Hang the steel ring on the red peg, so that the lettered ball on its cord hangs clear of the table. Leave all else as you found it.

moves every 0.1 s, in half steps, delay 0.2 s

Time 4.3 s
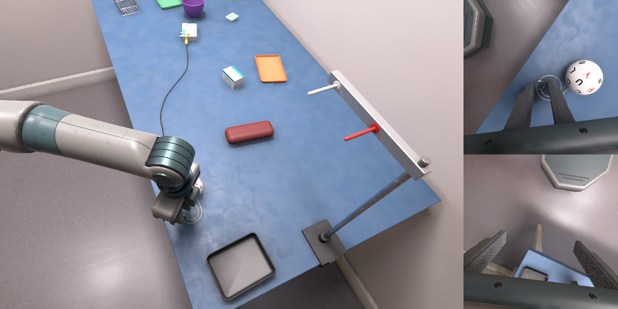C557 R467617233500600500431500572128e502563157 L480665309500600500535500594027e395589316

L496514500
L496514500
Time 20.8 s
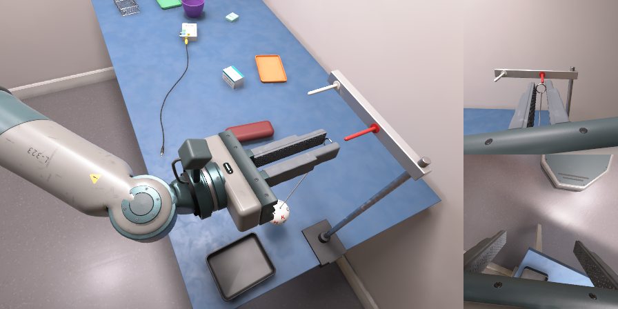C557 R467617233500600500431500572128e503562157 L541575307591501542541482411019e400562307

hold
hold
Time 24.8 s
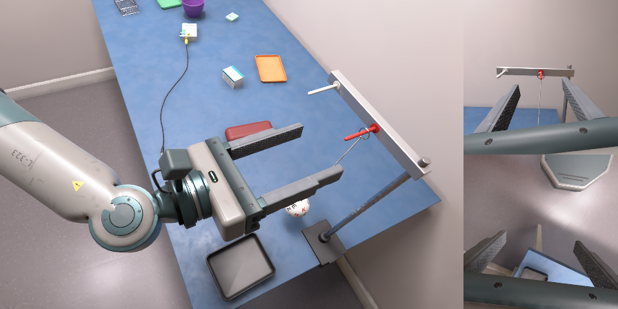C557 R467617233500600500431500572128e503562157 L534575302591500542541482411080e396560311

L481500493
hold
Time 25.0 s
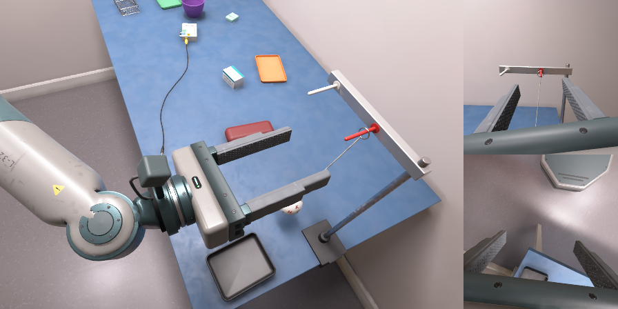C557 R467617233500600500431500572128e503562157 L530575301591501542541482411080e395559312

hold
hold
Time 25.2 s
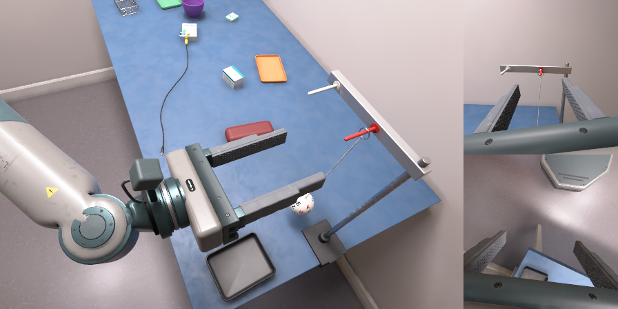C557 R467617233500600500431500572128e503562157 L530575301591501542541482411080e394559312

hold
hold
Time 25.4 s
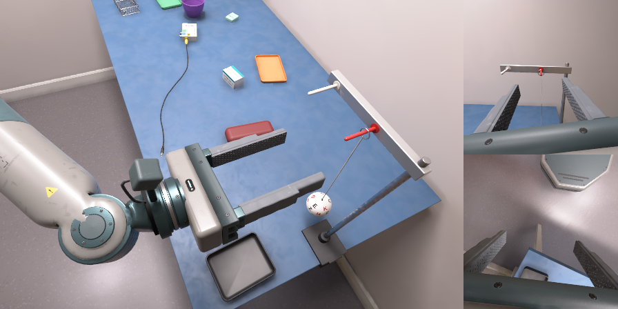C557 R467617233500600500431500572128e503562157 L530575301591501542541482411080e394559312

hold
hold
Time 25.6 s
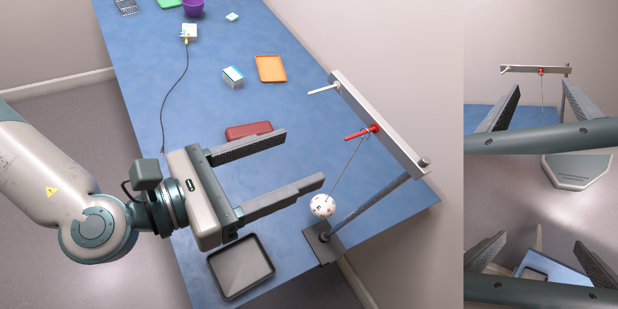C557 R467617233500600500431500572128e503562157 L530575301591501542541482411080e394559312

hold
hold
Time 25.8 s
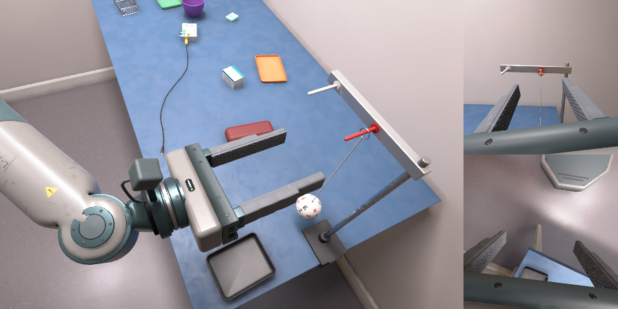C557 R467617233500600500431500572128e503562157 L530575301591501542541482411080e394559312

hold
hold
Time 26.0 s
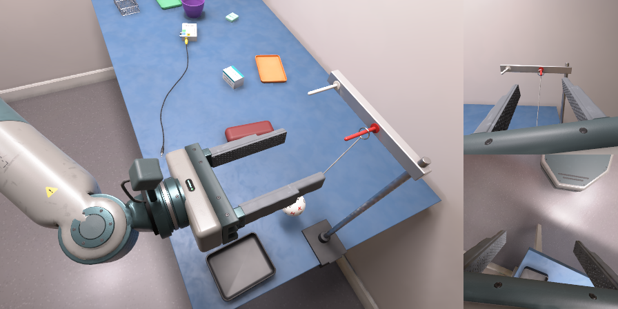C557 R467617233500600500431500572128e503562157 L530575301591501542541482411080e394559312

hold
hold
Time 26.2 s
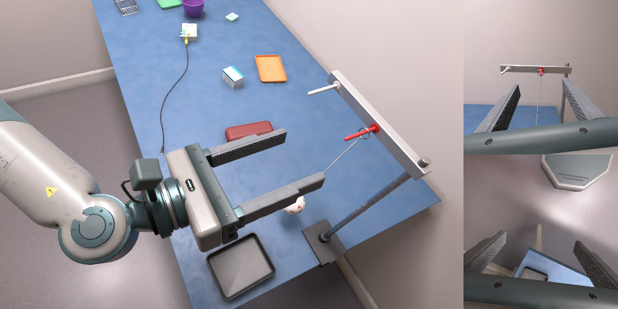C557 R467617233500600500431500572128e503562157 L530575301591501542541482411080e394559312

hold
hold
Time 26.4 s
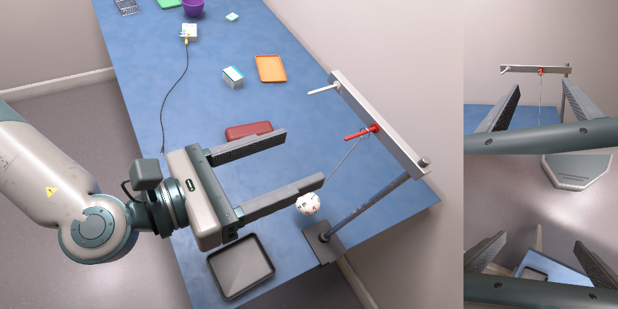C557 R467617233500600500431500572128e503562157 L530575301591501542541482411080e394559312

hold
hold
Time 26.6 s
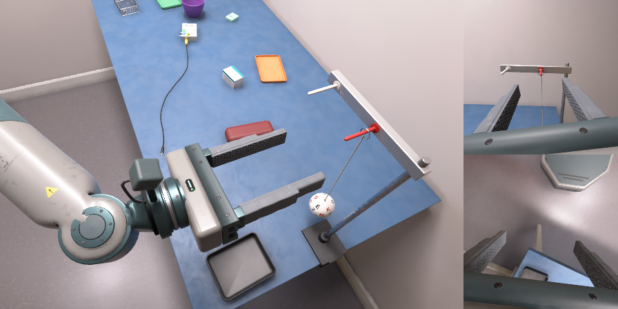C557 R467617233500600500431500572128e503562157 L530575301591501542541482411080e394559312

hold
hold
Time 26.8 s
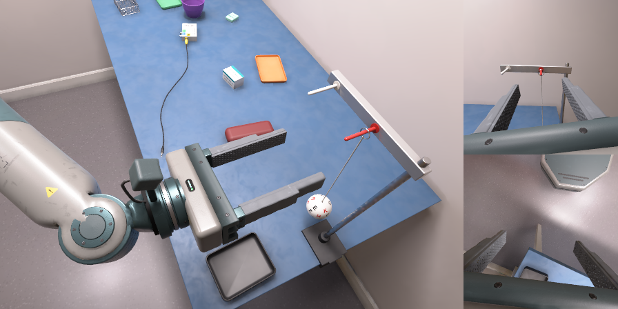C557 R467617233500600500431500572128e503562157 L530575301591501542541482411080e394559312

hold
hold
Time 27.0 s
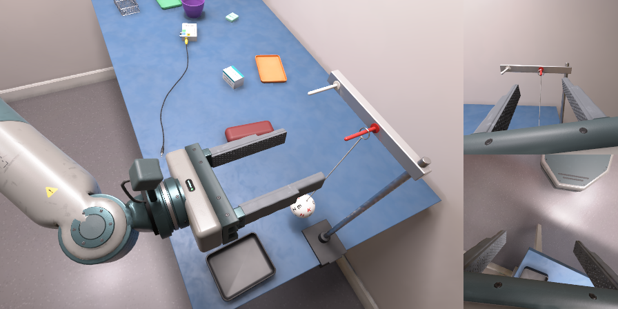C557 R467617233500600500431500572128e503562157 L530575301591501542541482411080e394559312

hold
hold
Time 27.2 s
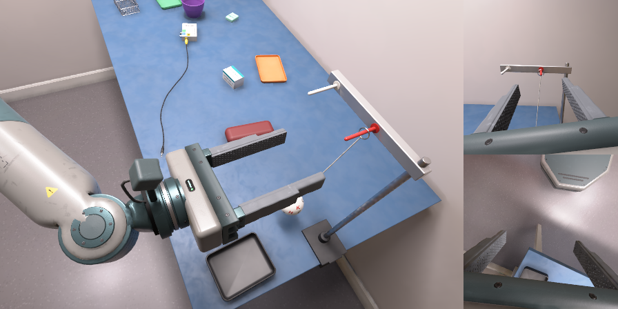C557 R467617233500600500431500572128e503562157 L530575301591501542541482411080e394559312

hold
hold
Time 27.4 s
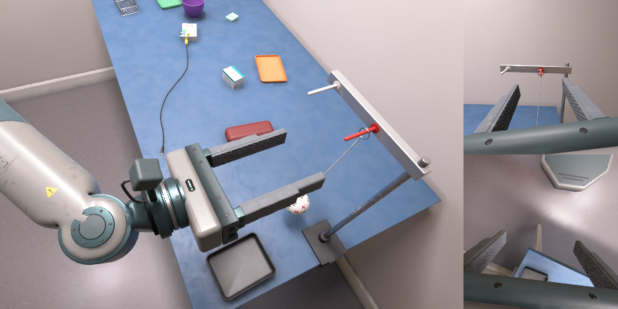C557 R467617233500600500431500572128e503562157 L530575301591501542541482411080e394559312

hold
hold
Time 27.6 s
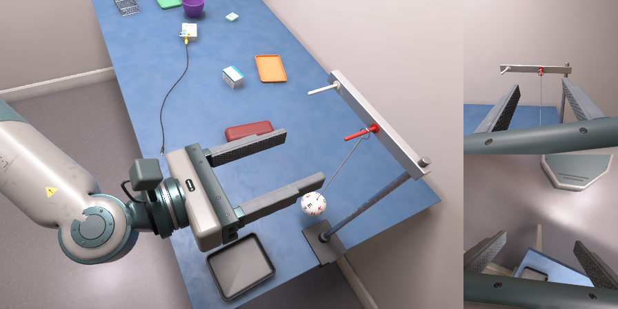C557 R467617233500600500431500572128e503562157 L530575301591501542541482411080e394559312

hold
hold
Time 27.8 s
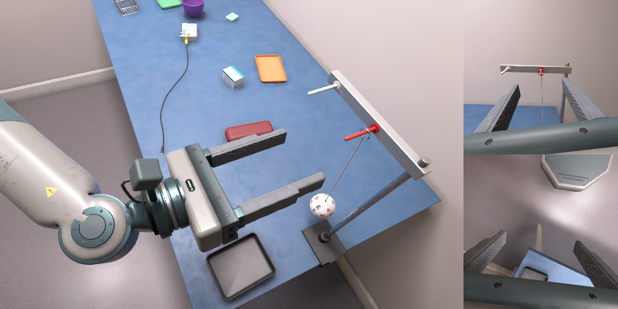C557 R467617233500600500431500572128e503562157 L530575301591501542541482411080e394559312

hold
hold
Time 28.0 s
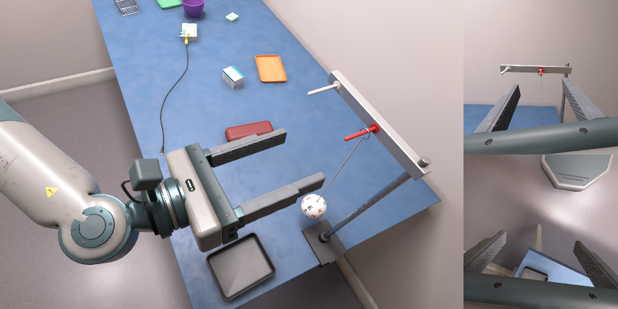C557 R467617233500600500431500572128e503562157 L530575301591501542541482411080e394559312

hold
hold
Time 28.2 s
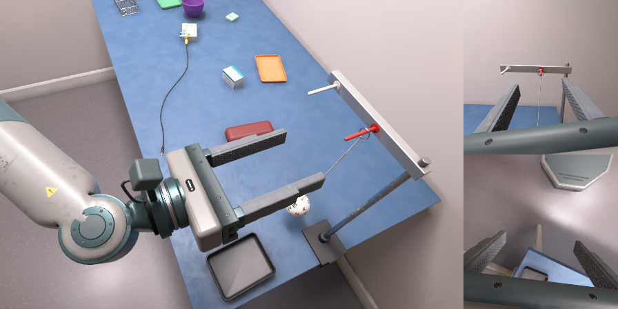C557 R467617233500600500431500572128e503562157 L530575301591501542541482411080e394559312

hold
hold
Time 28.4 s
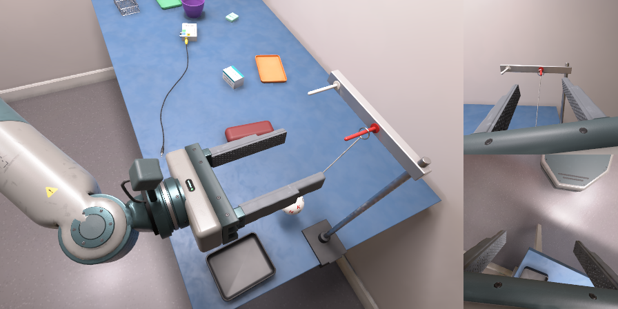C557 R467617233500600500431500572128e503562157 L530575301591501542541482411080e394559312

hold
hold
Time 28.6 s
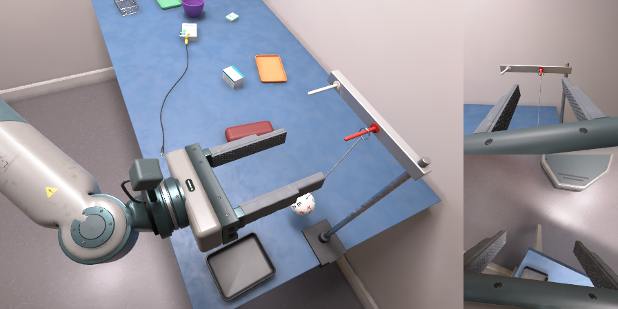C557 R467617233500600500431500572128e503562157 L530575301591501542541482411080e394559312

hold
hold
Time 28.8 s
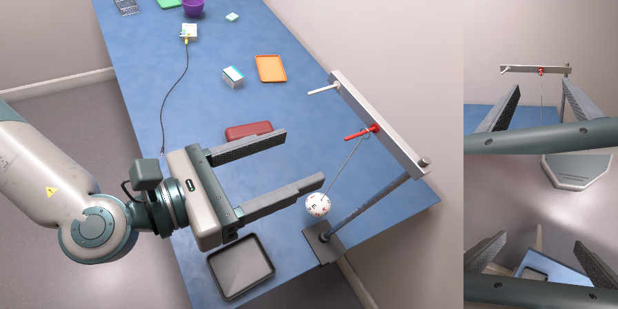C557 R467617233500600500431500572128e503562157 L530575301591501542541482411080e394559312

hold
hold
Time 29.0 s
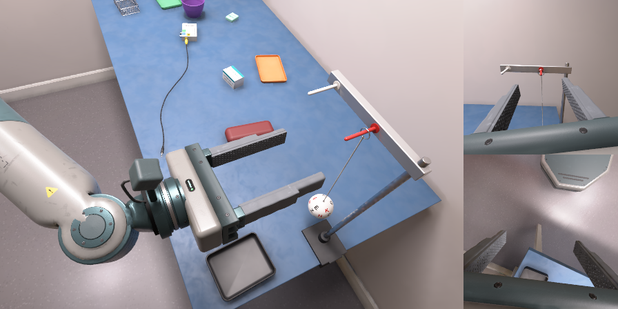C557 R467617233500600500431500572128e503562157 L530575301591501542541482411080e394559312

hold
hold
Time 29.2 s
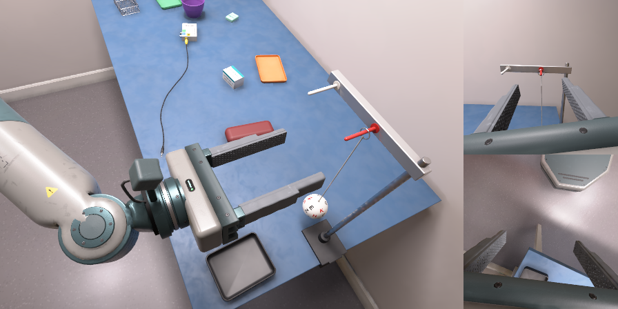C557 R467617233500600500431500572128e503562157 L530575301591501542541482411080e394559312

done
